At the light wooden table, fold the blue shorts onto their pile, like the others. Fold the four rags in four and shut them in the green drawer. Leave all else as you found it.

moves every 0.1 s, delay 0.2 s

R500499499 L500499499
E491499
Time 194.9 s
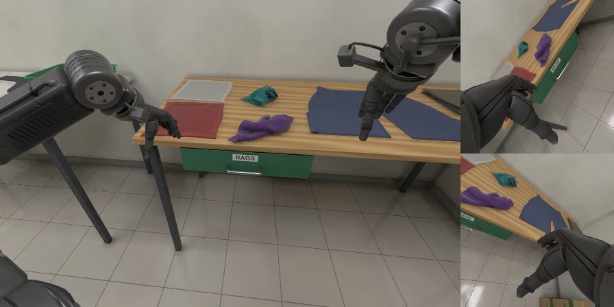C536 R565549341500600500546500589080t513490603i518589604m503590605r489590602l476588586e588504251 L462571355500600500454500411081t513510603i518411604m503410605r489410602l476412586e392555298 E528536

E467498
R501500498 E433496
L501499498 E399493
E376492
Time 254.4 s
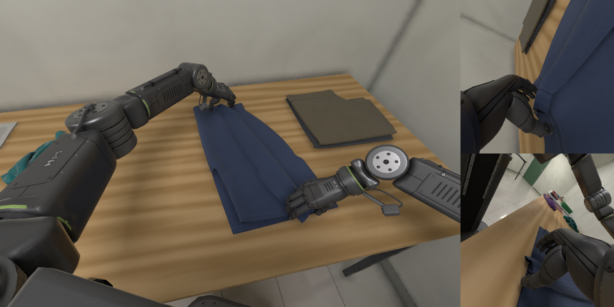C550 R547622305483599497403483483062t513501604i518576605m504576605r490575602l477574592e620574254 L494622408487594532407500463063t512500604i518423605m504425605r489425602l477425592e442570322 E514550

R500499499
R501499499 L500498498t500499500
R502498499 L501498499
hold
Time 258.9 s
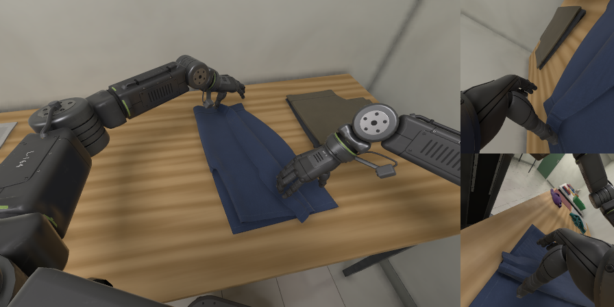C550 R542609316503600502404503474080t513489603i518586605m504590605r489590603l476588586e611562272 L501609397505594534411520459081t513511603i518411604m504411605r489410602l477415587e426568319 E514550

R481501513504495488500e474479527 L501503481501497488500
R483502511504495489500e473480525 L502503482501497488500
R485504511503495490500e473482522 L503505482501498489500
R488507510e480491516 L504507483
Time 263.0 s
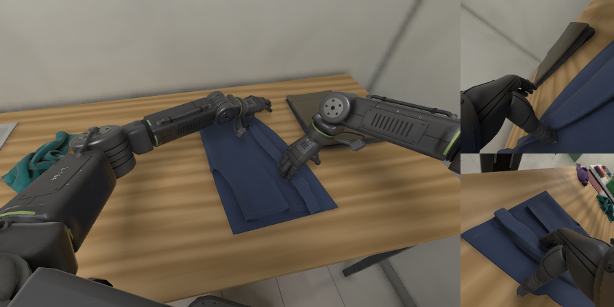C550 R552622337524597509410526464080t513489603i518590604m504589605r489590603l476588586e600555284 L526621391524590538420540455081t513510603i518411604m504411605r489410602l476412586e439581318 E514550

Lt500501500
hold
hold
hold
Rm500501500
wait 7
Rm499500499
hold
hold
hold
Rm500500501
hold
hold
hold
hold
Rm501500500
hold
hold
hold
hold
hold
Rm500501499
hold
hold
hold
hold
Rm500500501
hold
hold
hold
hold
hold
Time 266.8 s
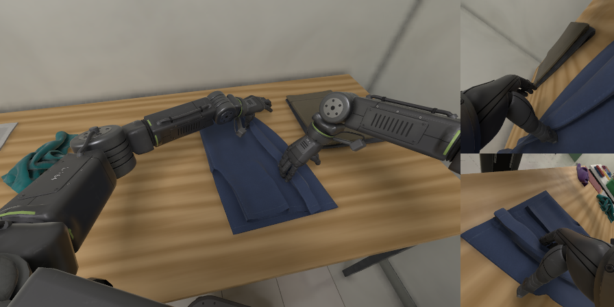C550 R552622337524597509410526464080t513489603i518590604m503590605r489590603l476588586e600555284 L526621391524589538420540455081t513510603i518411604m504411605r489410602l476412586e439581318 E514550

hold
Rm499500499
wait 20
R503499501 L502499500
R507499502 L506499501
R511498504m501500501 L509498503
R513498504 L512498504
R515498505e500496500 L513498505
R517498505e500492500 L515499505
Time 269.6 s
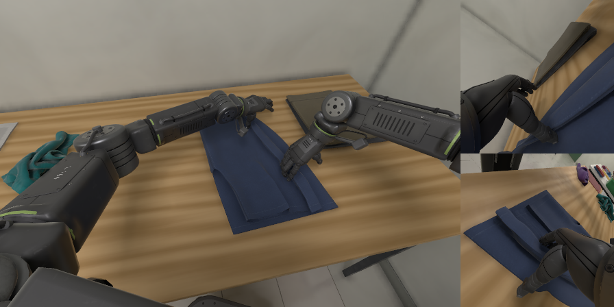C550 R554622338524597509410526464080t513489603i518590604m503590605r489590603l476588586e600556283 L528620392524590537420540455081t513510603i518411604m504411605r489410602l476412586e442581319 E514550

R518498506e499493501 L515499505
R519498506e499497500 L516498506
R520500506e498497502 L517499506t499500500
R520499507e498495502 L517499506
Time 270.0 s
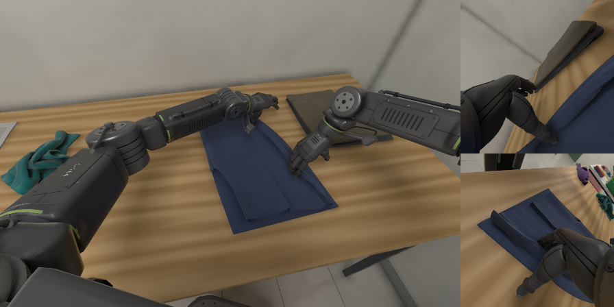C550 R560621340524597509410525464080t513489603i518590604m504590606r489590603l476588586e601552283 L533619394524590537420540455081t513510603i518411604m504411605r489410602l476412586e449579320 E514550

R520499507e498497502 L517499506
R519499506e499500502 L517498506
R519500505e499502502 L516499505
R518500504e498500502 L516499505
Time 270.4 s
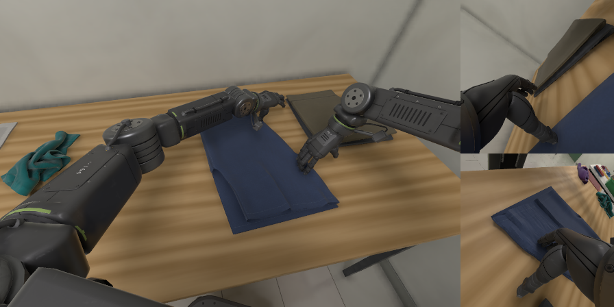C550 R567621343524597509410525464080t513489603i518590604m504590606r489590603l476588586e600551283 L539620397524590537420540455081t512510603i518411604m504411605r489410602l476412586e458578320 E514550

R517500504e497498502 L514499504
R515500504e496499504 L513498504
R513500503m500499500 L510499503
R510500503 L508499501
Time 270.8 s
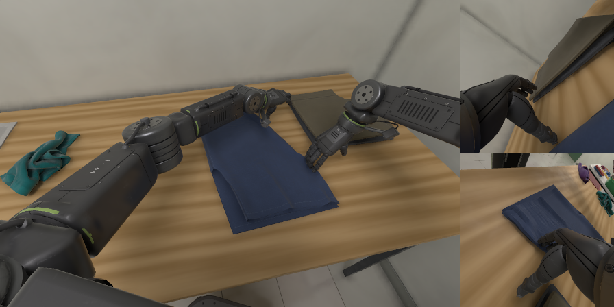C550 R574621345524597509410525464080t513489603i518590604m504590606r489590603l476588586e600551283 L545620400524590537420540455081t512510603i518411604m504411605r489410602l476412586e467576319 E514550

R506499501 L505499499
hold
R500499499
hold
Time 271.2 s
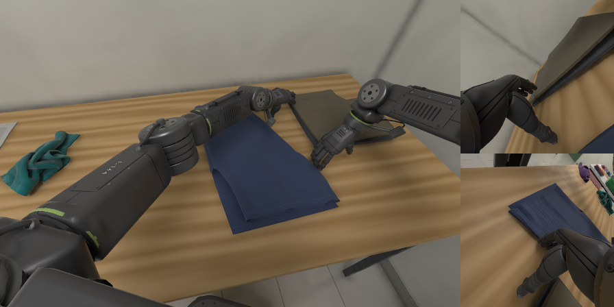C550 R577621346524597509410525464080t513489603i518590604m504590605r489590603l476588586e599551284 L548620401524590538420540455081t512510603i518411604m504411605r489410602l476412586e473576318 E514550

hold
hold
hold
R498499499
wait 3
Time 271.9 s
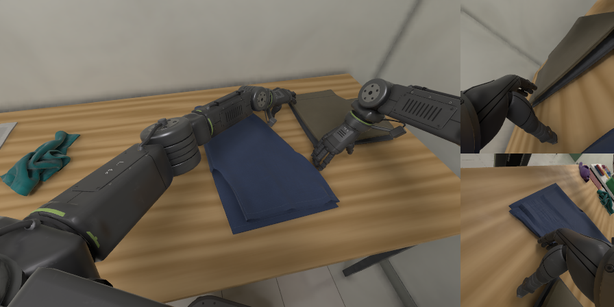C550 R577621346524597509410526464080t513489603i518590604m504590605r489590603l476588586e600551284 L548620401524589538420540455081t512510603i518411604m504411605r489410602l476412586e473576318 E514550

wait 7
R497491496t500501500i500496501m500499500r500499500l500499500 L497494496t501497501i500503501m500501500r500501500l500501500
R496482493t500506501i500490501m500493500r500493500l500495503 L495491492t501489502i500509501m500507500r500507500l500505503
R494473490t500509501i500487501m500488500r500488500l501491504 L493488489i500508501m500512500r500512500l500509504e474494509
R494471489t500508501i500494500m500489500r500489499e505479495 L491487487t500492501i500506500m500512500r500512500l500505502
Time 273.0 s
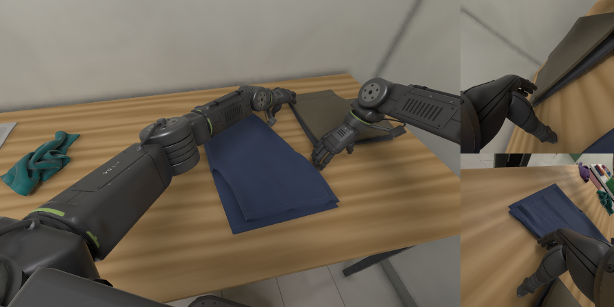C550 R577619345524597509410526464080t513491604i517585605m504588605r489588603l476586586e600550283 L548619400524589538420540455081t513507604i518415605m504413605r489412602l477415587e470575318 E514550

R493473489500501500500t500506500i500496500m500496500r500497499l500494503e503477496 L491485486t500495500i500505500m500505500r500505500l500503501
R493479490500502500500t500505500m500497500r500497500e503480494 L491484485t500496500i500502500r500503500l500502501
R493486489500506501500t500511501i500493501m500498500e506487492 L490484484t500482500i500510501m500504500
R493491489501510502500t500502500i500499500 L490483484t500496500i500502500m500502500
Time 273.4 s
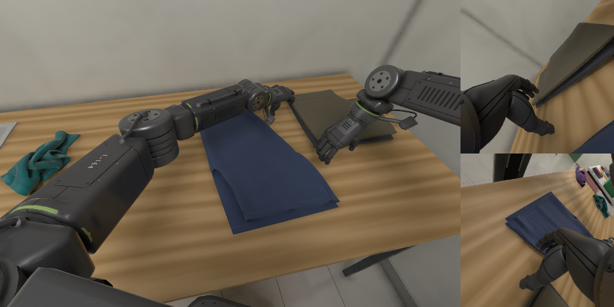C550 R575610342524597509410526465064t513501604i517577605m504578605r489579602l476578590e603542280 L545614397524589538420540455063t513498605i518423605m504423605r489422602l477421590e460573321 E514550

R492495489501514502500 L489484483t500486499i500508500m500505500
R492496489502516502500 L489486482t500508499i500497499m500499500
R491496488502517503500 L488489480499499500500t500508500
R491495488502517503500 L488492480498498500500
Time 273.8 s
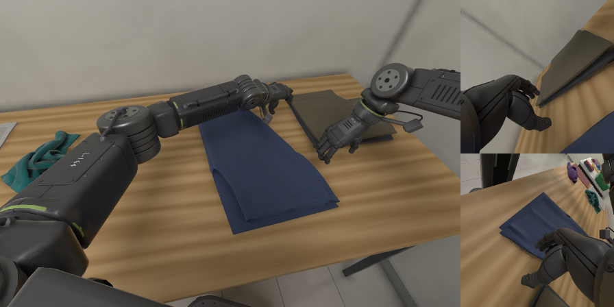C550 R572608338524597507405525479059t513503605i517575605m504576605r489576602l476578591e607539276 L542609391524589538420540455047t513487604i518429606m504426605r489424602l477423591e451572322 E514550

R491496487501518503500 L488495478497497500500i500498500
R491496487501518503500 L488496478496495501500
R491496487502519503500 L487496478495494501500
R491496487502519503500 L486496478495494502500
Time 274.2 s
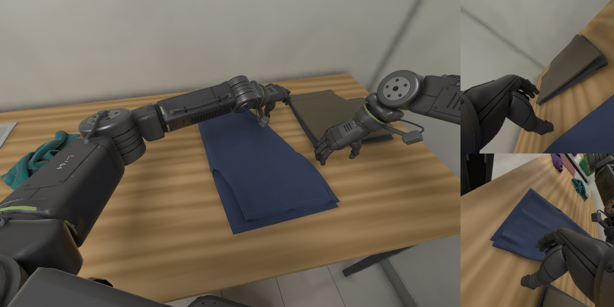C550 R569606334522598504402522500060t513503604i517575605m504576605r489576602l476578591e612537270 L538607384522591536422539451060t513497605i518424605m504424605r489424602l477423591e443574321 E514550

R491496487502519503500 L486496477495494502500
R490497487502520503500 L486496476495494502500
R490497487502520503500 L486497475494493501500
R490497487502520504500 L485497475494493501500
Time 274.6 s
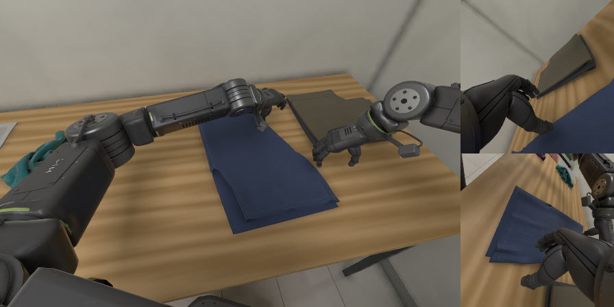C550 R566605330519598502405518524060t513503604i517575605m504576605r489576602l476578591e615535265 L533606376518593532425534443060t513497605i518424605m504424605r489424602l477423591e438576320 E514550

R491497488502520503500e507496487 L485497475494493501500
R491497488502521503500e507500488 L485497474495493502500
R491498488502521503500e508504489 L485497474494493502500e488497498
R490498488502521504500e507506490 L485498474494493502500
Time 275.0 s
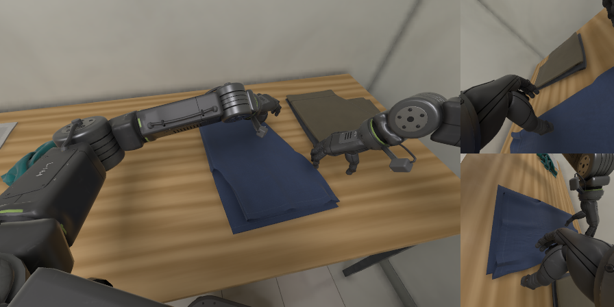C550 R563605326516599500413514547060t513503604i517575605m504576605r489576602l476578591e618533260 L528605368514595527430529434060t513497605i518424605m504424605r489424602l477423591e433577319 E514550

R490498489502520504500e507508491 L485497474494494502500
R491498489502520503500e506508492 L485498473495494502500
R491498490502520503500 L485498473495494502500
R491498490502520503500 L485498473495493501500
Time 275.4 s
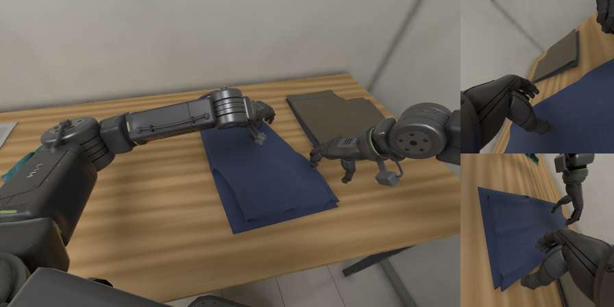C550 R560604322512599499427509568060t513503604i517575605m504576605r489576602l476578591e620535256 L522604359510597522435523427060t513497605i518424605m504424605r489424602l477423591e428576318 E514550

R491498491502520503500 L486498474494494501500e491494499
R492499491502519503500 L486498474494494502500e491487501
R492499492502519503500 L486498474495494502500e491482502
R493499493502518503500 L486499474495494502500e491481502
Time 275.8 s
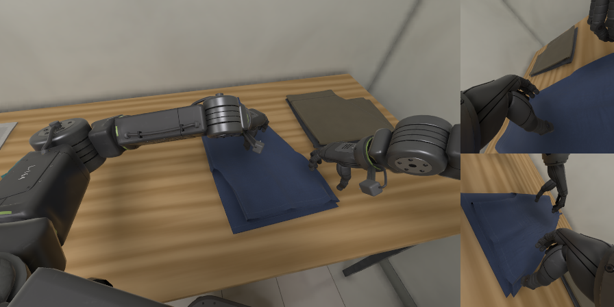C550 R557604319508600500445505583060t513503604i517575605m504576605r489576602l476578591e621536255 L517604349507598516441517421060t513497605i518424605m504424605r489424602l477423591e425574317 E514550

R493499494502517503500 L486499475495494501500e491482501
R493499494501516503500 L487499476495495501500e494480502
R493499494501516503500 L487499477495495501500e494482501
R494499495501515502500 L488499477496495502500e495481502
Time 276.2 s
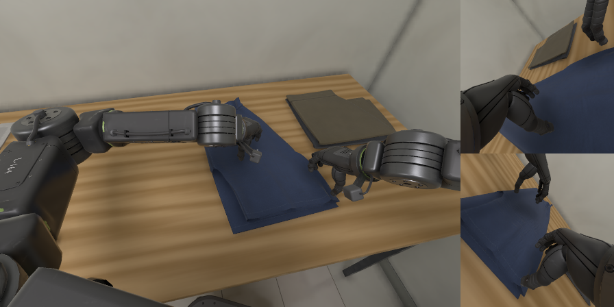C550 R554604318504600500464501593060t513503604i517575605m504576605r489576602l476578591e621538255 L512604341505599511447512416060t513497605i518424605m504424605r489424602l477423591e421568317 E514550

R494499495501514502500 L488499478496495502500e496483501
R495499496502513502500 L489499479496496501500e496482501
R495499496502513502500 L490499481496496501500e496483501
R496500497501512501500 L490499482497496501500e498482501
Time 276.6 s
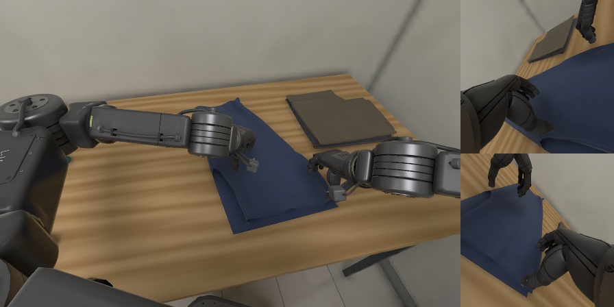C550 R552604316502600501481499598060t513503604i517575605m504576605r489576602l476578591e620539258 L508604333503600507452507413060t513497605i518424605m504424605r489424602l477423591e420562318 E514550

R496500497501510501500 L491499484497497501500e499482500
R496500498501508501500 L493499486497497501500e499483501
R497499498501506501500 L495499490e499486501
Le500492501
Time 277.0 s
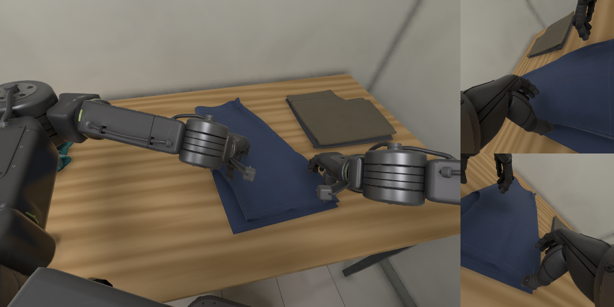C550 R551605315500600503494497600060t513503604i517575605m504576605r489576602l476578591e619540261 L505605327501600503456503410060t513497605i518424605m504424605r489424602l477423591e419557318 E514550

hold
hold
R500500499
hold
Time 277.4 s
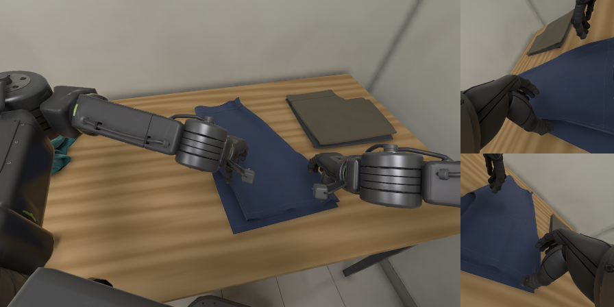C550 R551604315500600503497497600060t513503604i517575605m504576605r489576602l476578591e619539261 L504603326501600502456502410060t513497605i518424605m504424605r489424602l477423591e419553318 E514550

hold
R500500499
hold
R500500499
R500500499
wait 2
B500497503
B499488514
B499474529
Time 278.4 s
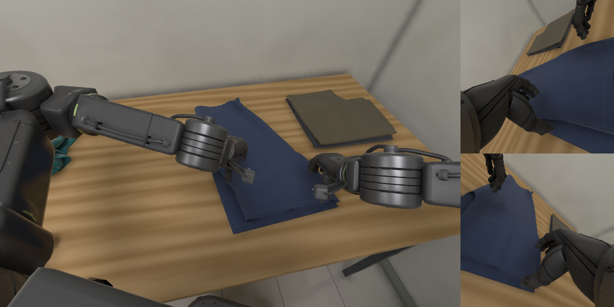C550 R551604315500600503497497600060t513503604i517575605m504576605r489576602l476578591e619540261 L505604326501600502456502410060t513497605i518424605m504424605r489424602l477423591e419553318 E514550

B498460544
B498449555
B499442564
B500437569
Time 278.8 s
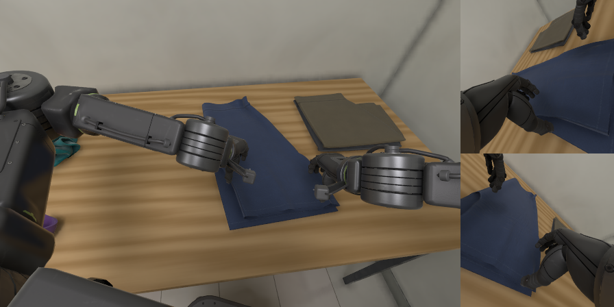C550 R552604315500600503497497600060t513503604i517575605m504576605r489576602l476578591e620540260 L505603326501600502456502410060t513497605i518424605m504424605r489424602l477423591e420553318 E514550

B499436571
B499439568
B499445562
B499453552
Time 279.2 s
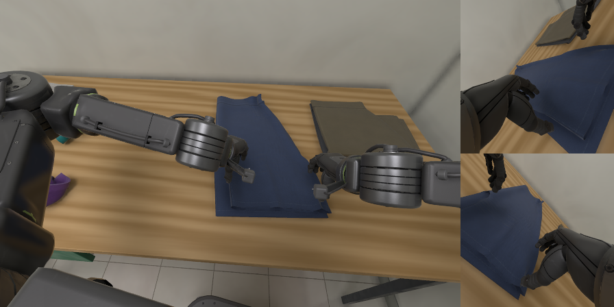C550 R551604316500600503497497600060t513503604i517575605m504576605r489576602l476578591e618540261 L504604326501600502456502410060t513497605i518424605m504424605r489424602l477423591e418553318 E514550

B499464540
B499477525
L497500500 B500491511
hold
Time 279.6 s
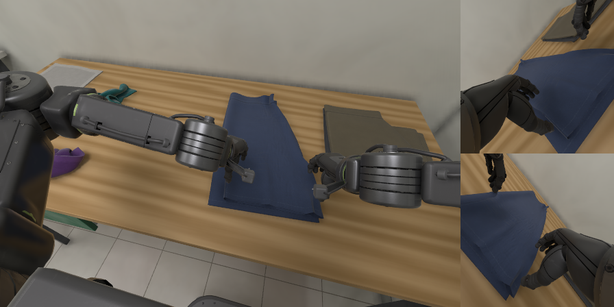C550 R550604316499600503497497600060t513503604i517575605m504576605r489576602l476578591e617539262 L504603326501600502456502410060t513497605i518424605m504424605r489424602l477423591e417553318 E514550

hold
hold
R502500498
hold
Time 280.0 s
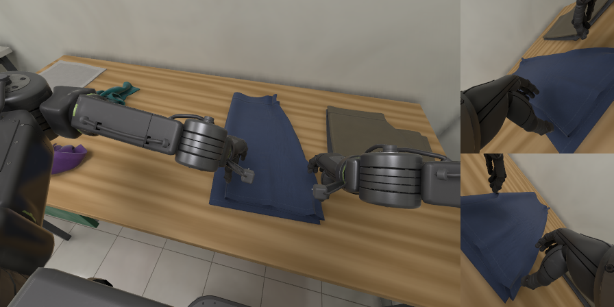C550 R551604315500600503497497600060t513503604i517575605m504576605r489576602l476578591e620539261 L505604326501600502456502410060t513497605i518424605m504424605r489424602l477423591e420553318 E514550

hold
hold
hold
E491499
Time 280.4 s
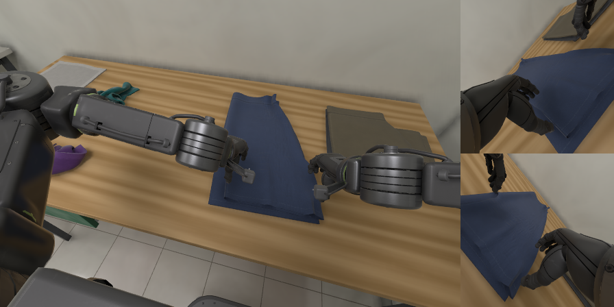C550 R551604315500600503497497600060t513503604i517575605m504576605r489576602l476578591e619540261 L504604326501600502456502410060t513497605i518424605m504424605r489424602l477423591e419553318 E514550

E470496
E449493
E442492
E457494
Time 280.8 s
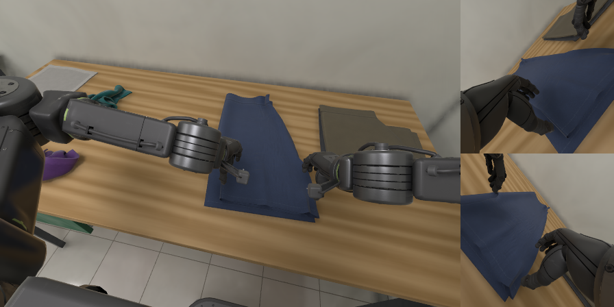C549 R543604319500600503488497599060t513503604i517575605m504576605r489576602l476578591e616540271 L496604326501600502465502406060t513497605i518424605m504424605r489424602l477423591e411554310 E509549

hold
hold
hold
hold
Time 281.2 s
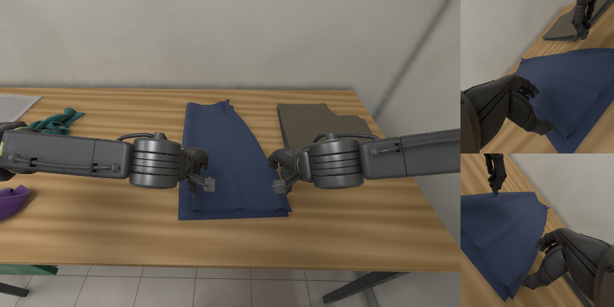C548 R530605324499600503473497596060t513503604i517575605m504576605r489576602l476578591e609540288 L482604324500600502479502402060t513497605i518424605m504424605r489424602l477423591e401554296 E500548

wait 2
R500503498 L500503497
R501507496 L499507495e500499500
R501512495 L499512494e500499500
R502514495 L499514493e501498501
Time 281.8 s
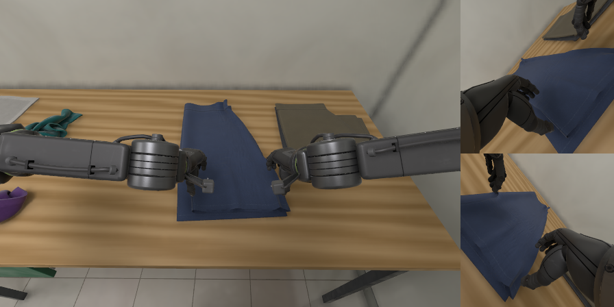C548 R530606324499600503473497596060t513503604i517575605m504576605r489576602l476578591e609541288 L482605323500600502479502402060t513497605i518424605m504424605r489424602l477423591e401554296 E500548

R501517495 L499516493e501497501
R502519494 L499518493e503495502
R501519495 L499519494e504494504
R501520496 L499520495e506496505
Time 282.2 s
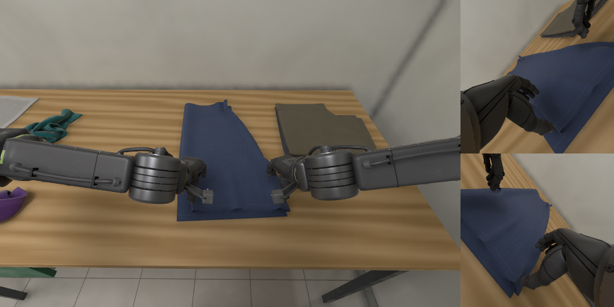C548 R530612323499600503473497596060t513503604i517575605m504576605r489576602l476578591e609544288 L481611321501600502479503402060t513497605i518424605m504424605r489424602l477423591e401553296 E500548

R501520497 L500520496e508495506
R501520498 L500520497e507496506
R501519498 L500519497e505500505
R501518498 L500517498
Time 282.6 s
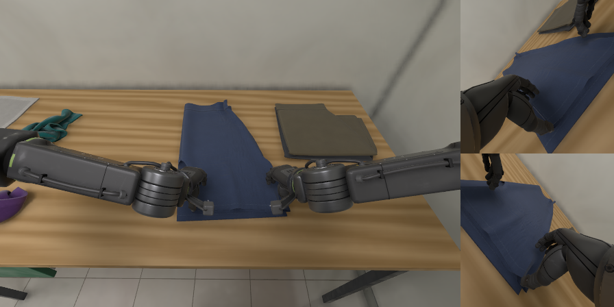C548 R531619322499600503473497596060t513503604i517575605m504576605r489576602l476578591e608549289 L481619320500600502479502402060t513497605i518424605m504424605r489424602l477423591e403552298 E500548

R500515498 L499515499
R500512499 L499513499
R500507499
hold
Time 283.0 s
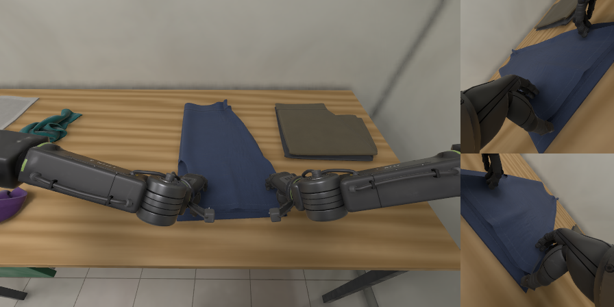C548 R531624321499600503473497596060t513503604i517575605m504576605r489576602l476578591e608553290 L481624320500600502479502402060t513497605i518424605m504424605r489424602l477423591e404554298 E500548

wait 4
R500499500
R499498500 L499500500
hold
hold
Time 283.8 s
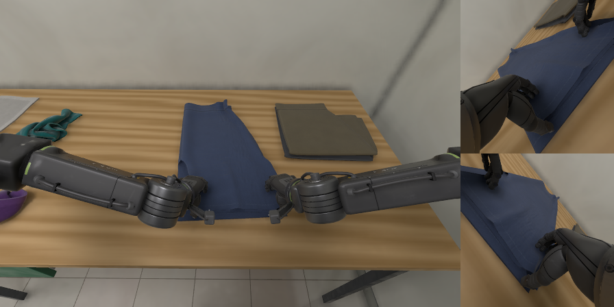C548 R531625321499600503473497596060t513503604i517575605m504576605r489576602l476578591e608553290 L481625320500600502479502402060t513497605i518424605m504424605r489424602l477423591e404555298 E500548

hold
R500500499
hold
R500501499
R500501499
R500501499
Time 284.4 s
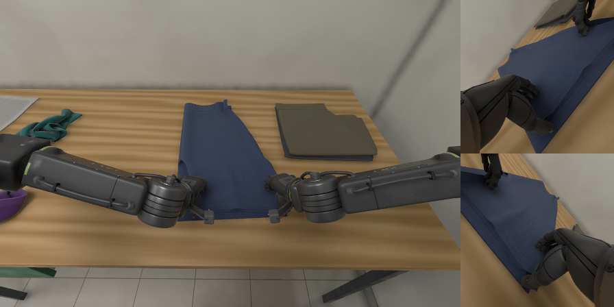C548 R531625321499600503473497596060t513503604i517575605m504576605r489576602l476578591e608553290 L481625320500600502479502402060t513497605i518424605m504424605r489424602l477423591e404555298 E500548

hold
hold
L500502499
L500503499
L500503499
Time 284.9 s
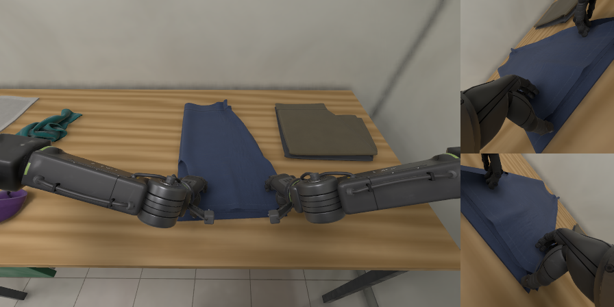C548 R531626321499600503473497596060t513503604i517575605m504576605r489576602l476578591e608553290 L481625320500600502479502402060t513497605i518424605m504424605r489424602l477423591e404555298 E500548

hold
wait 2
L498500498
L495500498r500501500
L492500497
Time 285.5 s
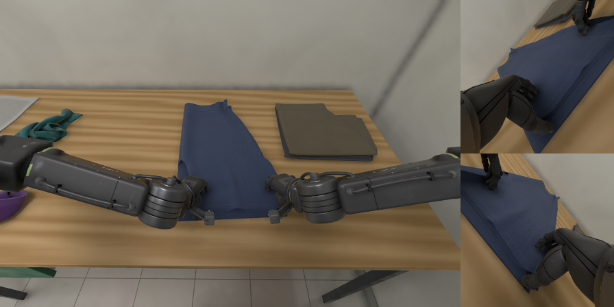C548 R531626321499600503473497596060t513503604i517576605m504576605r489576602l476578591e608553290 L481626320500600503479503402060t513497605i518424605m504424605r489423602l477423591e404555298 E500548

L490500497m499500500e492497494
L488500497e489497492
L488500497e490497492
L488500497e489499491
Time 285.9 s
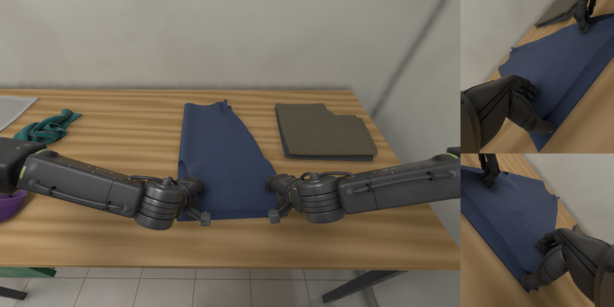C548 R531626321499600503473497596060t513503604i517576605m504576605r489576602l476578591e608553290 L478626319500600502479502402060t513497605i518424605m503424605r489424602l477423591e402555296 E500548

L489500497e489498492
L490500497e492498493
L492500497t499501499
L494500498m501500500
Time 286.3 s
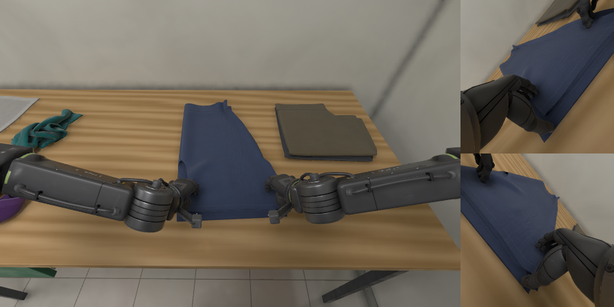C548 R531626321499600503473497596060t513503604i517576605m504576605r489576602l476578591e608554290 L474626319500600502479503402060t513497605i518424605m503424605r489424602l477423591e398554293 E500548

L497500499
hold
hold
R500500499501500500500 L501500501501500500500
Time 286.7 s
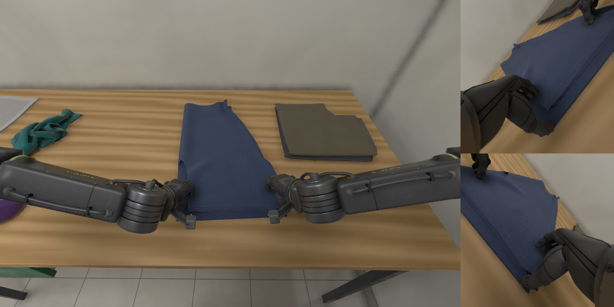C548 R531626321499600503473497596060t513503604i517576605m504576605r489576602l476578591e608554290 L472626318500600502479502402061t512498604i518424605m504424605r489424602l477423591e397554292 E500548

R500500499502500501500 L502500503
hold
L501499501501500500500i500501500
R500500499501500500500 Lt500499501
hold
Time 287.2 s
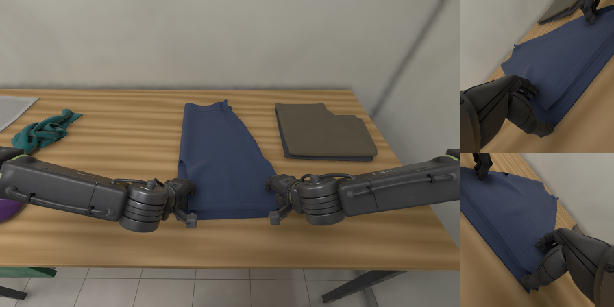C548 R531626322498600504473495596060t513503604i517576605m504576605r489576602l476578591e608554290 L473626319500600503479503402061t512498604i518424605m504424605r489424602l477423591e397554293 E500548

hold
L500501499i500499500
R500501499
Lt501499500
Rt500501500 L500501499
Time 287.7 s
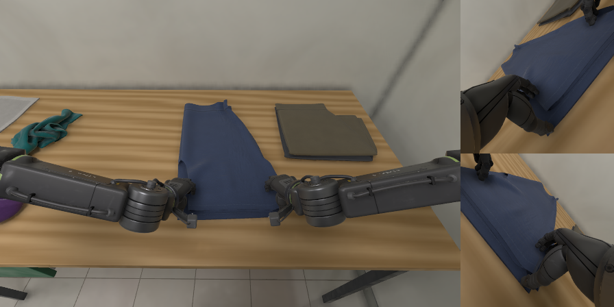C548 R531626321498600505473495596060t513503604i517576605m504576605r489576602l476578591e608554290 L473626319500600504479504402060t512498605i518425605m504424605r489424602l477423591e397555293 E500548

hold
hold
R500501500
R500502500
Lm499500500
hold
Rm499500500
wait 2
Rt500506500i500495500m500495500r500496500l501495501 Lt500495500i500506500m500505500r500505500l500508501
hold
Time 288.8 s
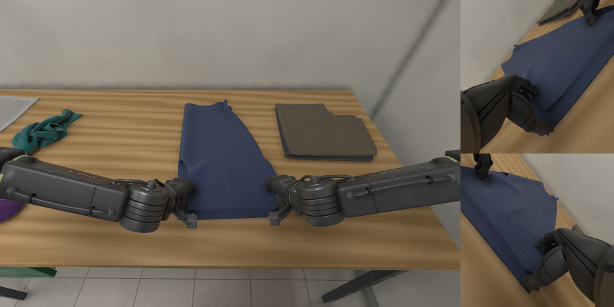C548 R531626322499600505473495596060t512502604i517576605m503576605r489576602l476578591e608555290 L473626319500600504479504402060t512497605i518424605m503424605r489424602l477423591e397555293 E500548

Ri500495500m500495500r500495500l500494500 Lm500505500r500505500
Rt500506500i500495500m500495500r500495500l500496500 Lt500495500i500505500m500505500r500505500l500504500
Rt500506500i500495500m500495500r500495500l500496500 Li500505500m500505500r500505500l500505500
Rt500506501i500495500m500495500r500495500l500495500 Lt500495500i500505500m500505500r500505500
